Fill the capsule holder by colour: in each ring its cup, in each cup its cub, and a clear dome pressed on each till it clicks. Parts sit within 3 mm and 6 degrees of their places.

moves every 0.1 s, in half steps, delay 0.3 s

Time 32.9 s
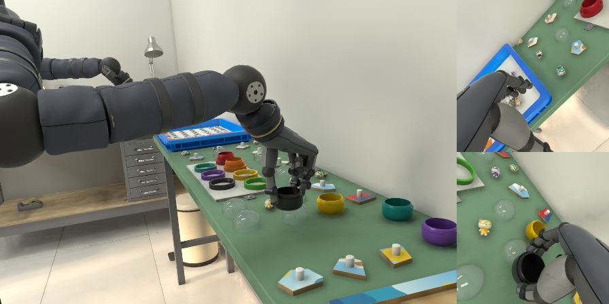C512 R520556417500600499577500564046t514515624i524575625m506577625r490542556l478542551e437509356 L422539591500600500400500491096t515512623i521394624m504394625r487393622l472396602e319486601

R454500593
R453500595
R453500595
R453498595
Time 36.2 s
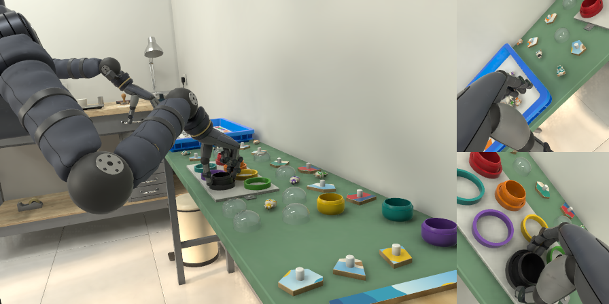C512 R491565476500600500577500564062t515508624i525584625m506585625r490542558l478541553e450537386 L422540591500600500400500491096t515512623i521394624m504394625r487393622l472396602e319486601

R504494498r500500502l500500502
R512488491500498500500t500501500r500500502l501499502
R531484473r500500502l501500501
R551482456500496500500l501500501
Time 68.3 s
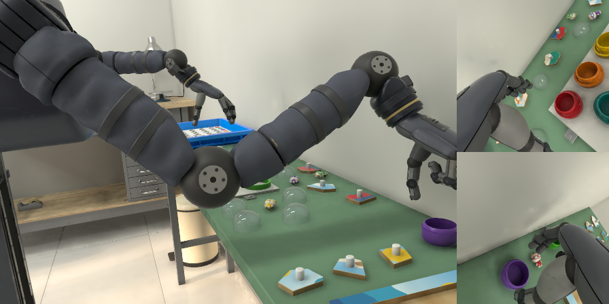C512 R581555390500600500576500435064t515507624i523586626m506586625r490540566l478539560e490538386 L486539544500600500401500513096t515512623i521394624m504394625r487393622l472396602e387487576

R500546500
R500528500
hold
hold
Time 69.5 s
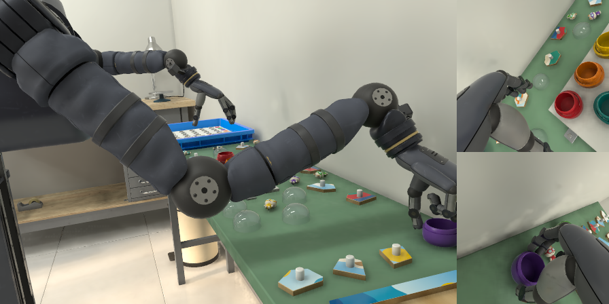C512 R581567390500600500576500435052t515513624i523580626m506579625r490540566l478539560e487542386 L486539544500600500401500513096t515512623i521394624m504394625r487393622l472396602e387487576

Rt500502500i500499500m500498500
Rt501510499i500498499m500495499r500500499l500500499
Rt501516499i500495499m500493499r500500497l501500497
Rt501516498i500493499m500493498
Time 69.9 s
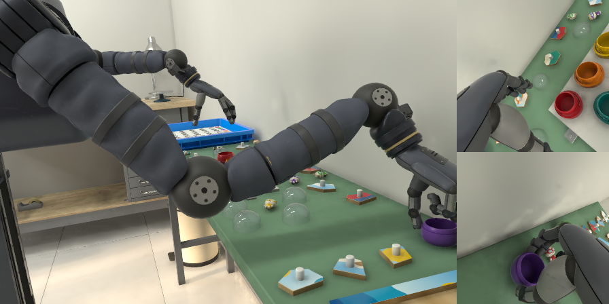C512 R581567390500600500576500435051t515511624i523576626m506579625r490540566l478539560e487542386 L486539544500600500401500513096t515512623i521394624m504394625r487393622l472396602e387487576

Ri499492499m500492498r500500497l501501497
Rt500515498i499491499m500491498r500500497
Rr500500497l500500498
Ri499492499r500500497l500500498
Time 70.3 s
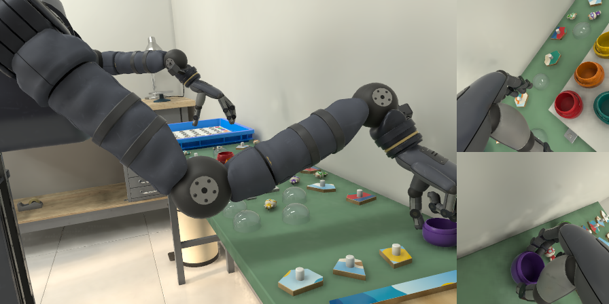C512 R581567390500600500576500435047t516515624i524577625m506577625r490540563l479539556e487542386 L486539544500600500401500513096t515512623i521394624m504394625r487393622l472396602e387487576

hold
Rt501515498r500501497l500501498
R497494500
R494486505500498500500
R484472518500494500500r499501499l500501498e498502496
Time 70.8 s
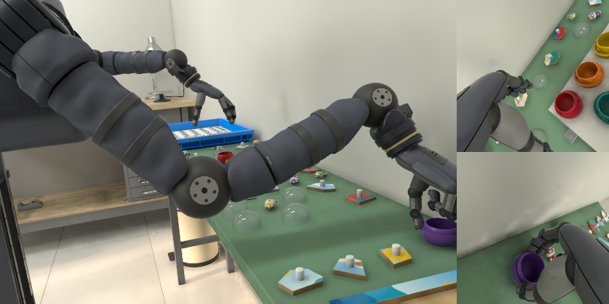C512 R581567390500600500576500435047t515514625i524576626m506577625r490540559l479540554e487542386 L486539544500600500401500513096t515512623i521394624m504394625r487393622l472396602e387487576

R470458533500488500500
R457448547500484500500
R444450561500480500500r500501499e488510499
R437466570499478502500e486514489
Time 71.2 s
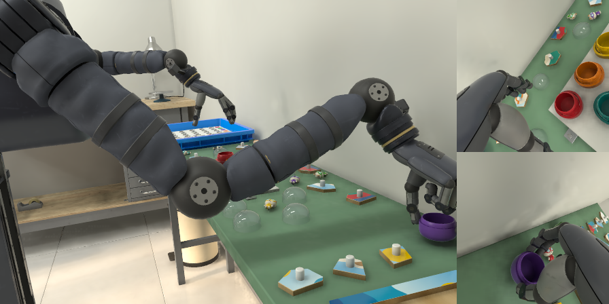C512 R579562392500600500578500438047t515514625i524576626m506577625r490541557l478541551e486542385 L486539544500600500401500513096t515512623i521394624m504394625r487393622l472396602e387487576

R432482574500476503500e478520496
R428494579502474501500e472522507
R427498580502474501500e477516498
R427502580499474502500e480514497
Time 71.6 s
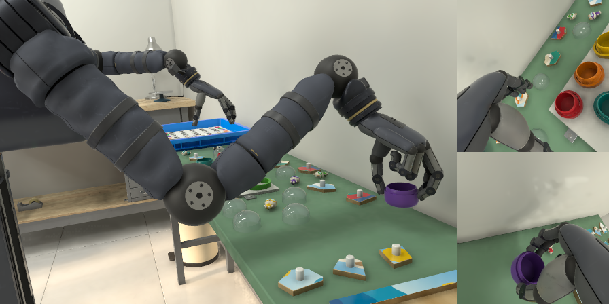C512 R567553406501600499587499450047t515514625i524576626m506577625r490542556l478542551e483546385 L486539544500600500401500513096t515512623i521394624m504394625r487393622l472396602e387487576

R427502580499474502500e487510498
R427500580502472501500e491508498
R428500579502472501500e492508504
R427500580502474501500e499500504
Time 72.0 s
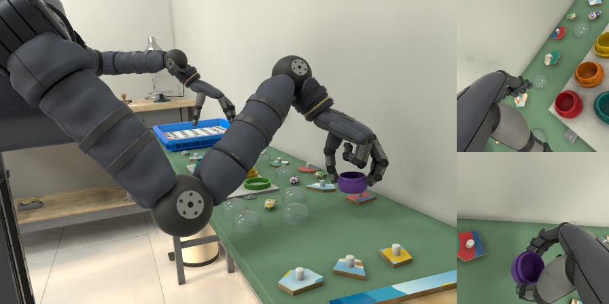C512 R551553423501600499595499468047t515514625i524576626m506577625r490542556l478542551e478549385 L486539544500600500401500513096t515512623i521394624m504394625r487393622l472396602e387486576

R427500580502474501500e510492503
R428500579499474502500e511492508
R428500579499474502500e512490517
R428498581502474501500e524482515
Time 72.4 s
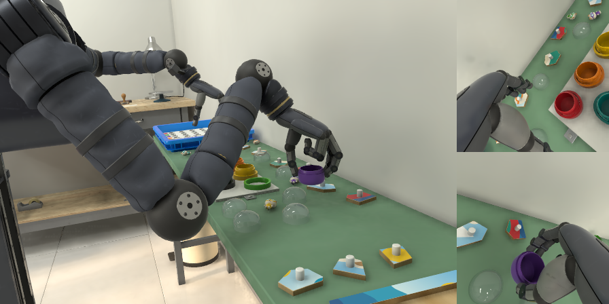C512 R536553441501600500599499488047t515514625i524576626m506577625r490542556l478542551e478549385 L486539544500600500401500513096t515512623i521394624m504394625r487393622l472396602e387487576

R427500580502474501500e535472514
R428500579502474501500e540466520
R428500579502474501500e541460529
R428500579502474501500e530466543
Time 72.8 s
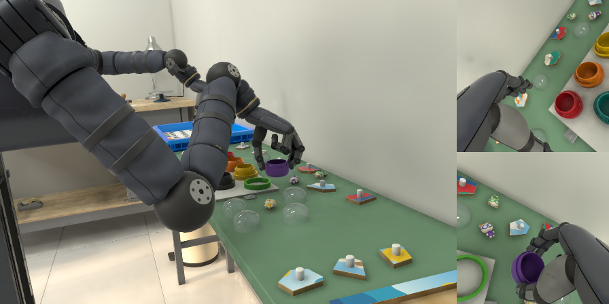C512 R520553458501600500600499507047t515514625i524576626m506577625r490542556l478542551e483545389 L486539544500600500401500513096t515512623i521394624m504394625r487393622l472396602e387487576

R428500579500474500500e509482554
R427500580499472502500
R428500581502472501500
R433510575502476501500
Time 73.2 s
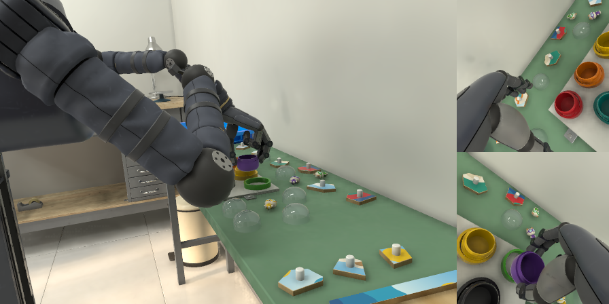C512 R505553475501600500596499526047t515514625i524576626m506577625r490542556l478542551e489539398 L486539544500600500401500513096t515512623i521394624m504394625r487393622l472396602e387487576

R441520565502478501500e491492546
R458522546500484500500e507482528
R475520526500490500500e515478514
R489512512502496501500e510488503
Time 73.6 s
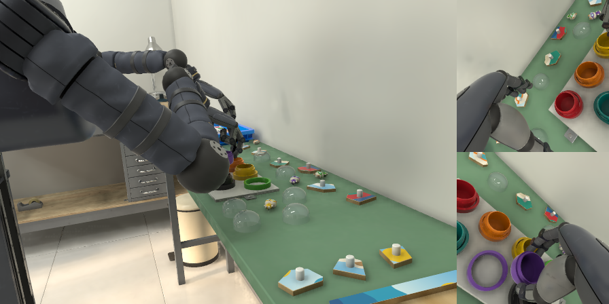C512 R490555492500600500590500544047t515514625i524576626m506577625r490542556l478542551e486538410 L486539544500600500401500513096t515512623i521394624m504394625r487393622l472396602e387487576

hold
hold
hold
R500508500
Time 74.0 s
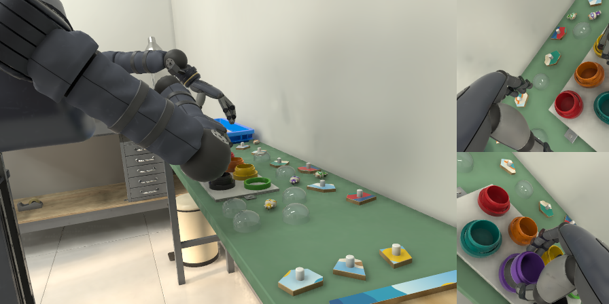C512 R485558498500600500587500550047t515514625i524576626m506577625r490542556l478542551e487536412 L486539544500600500401500513096t515512623i521394624m504394625r487393622l472396602e387487576

R498518499
R500526497
R501526498
R500520500
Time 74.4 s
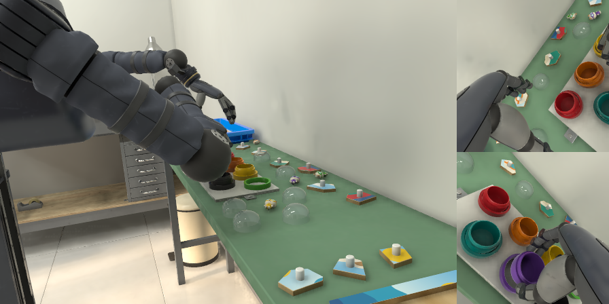C512 R485559498500600500587500550047t515514625i524576626m506577625r490542556l478542551e487536411 L486539544500600500401500513096t515512623i521394624m504394625r487393622l472396602e387487576

R500512500
R500506500
hold
hold
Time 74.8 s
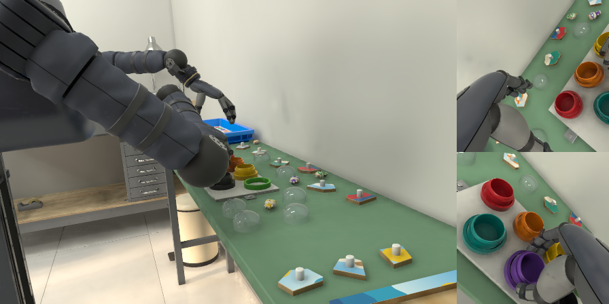C512 R485564497500600500587500550047t515514625i524576626m506577625r490542556l478542551e486538410 L486539544500600500401500513096t515512623i521394624m504394625r487393622l472396602e387487576

Rt500508499i499496499m500496499
Rt500499500i500499500m500499500
Rt500499500i500502500m500502500
Rt500498500i500503500m500503500
Rt500497500i500504500m500504500
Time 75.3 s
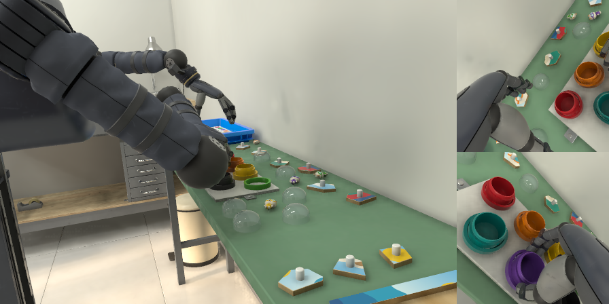C512 R485565498500600500587500550048t515514625i524576625m506577625r490542556l478542551e486538410 L486539544500600500401500513096t515512623i521394624m504394625r487393622l472396602e387487576

Rt500493500i500508500m500508500r500499502l500499501
Rt500495500m500509500r500497503l501498505
Rt500498500m500506500r500499506l500499504
Rm500501500r500499504l500499503
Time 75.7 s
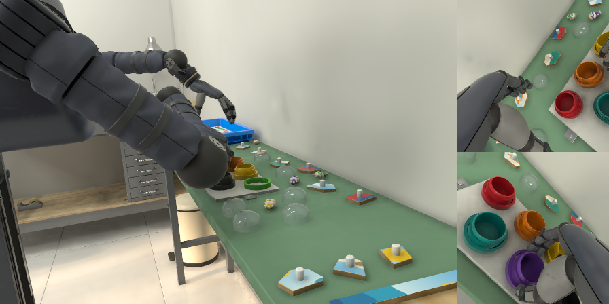C512 R485565497500600500587500550055t515510625i524580625m506581625r490542556l478542551e486538410 L486539544500600500401500513096t515512623i521394624m504394625r487393622l472396602e387487576

Rr500500503l500499504
R501496498r500500502l501499504
R504488495500502500500m500499500r500500502
R513476482502506501500r500500502
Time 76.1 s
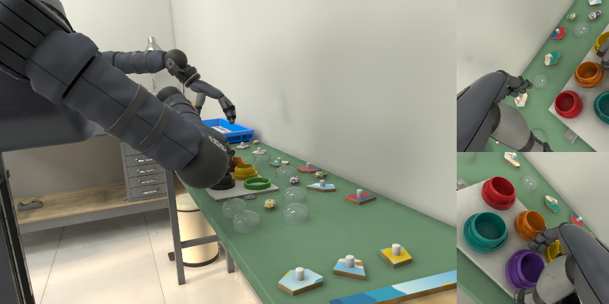C512 R485565498500600500587500550065t515507625i524586625m506587625r490540562l478540555e486538410 L486539544500600500401500513096t515512623i521394624m504394625r487393622l472396602e387487576

R528466463502510501500r500500502l500500501
R545466444504516501500r500500502e524492455
R558478426504520501500e524494435
R567490415503524502500e519500422
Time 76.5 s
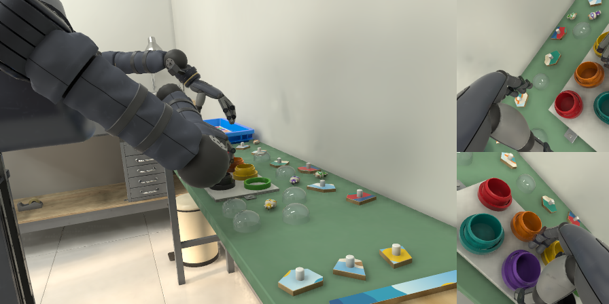C512 R487561495499600501588500547064t515507625i524586625m506587625r490540564l479539559e488537408 L486539544500600500401500513096t515512623i521394624m504394625r487393622l472396602e387487576

R570496410503524502500e513502417
R570498410504524501500e507500415
R571498413504526501500e503496417
R571498413504526501500e502492418
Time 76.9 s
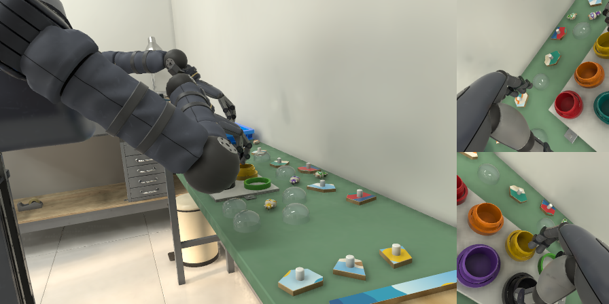C512 R500557479499600504594500533064t515507625i524586625m506586625r490540566l478539559e492537392 L486539544500600500401500513096t515512623i521394624m504394625r487393622l472396602e387487576

R569498412504524501500
R569498412504524501500
R569498412504526501500
R569498412506526499500
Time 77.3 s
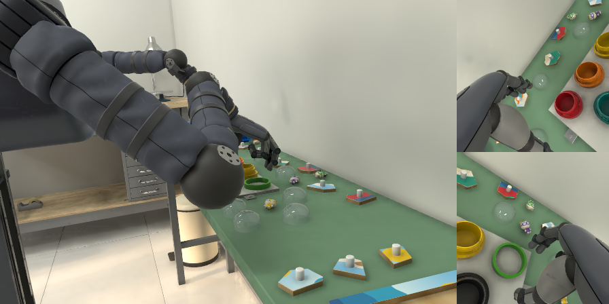C512 R515557460499600508599500515064t515507625i524586625m506586625r490540566l478539559e492536374 L486539544500600500401500513096t515512623i521394624m504394625r487393622l472396602e387487576

R570498410506526499500e490478430
R569498412506524499500
R571498413506524499500
R571498413506526499500
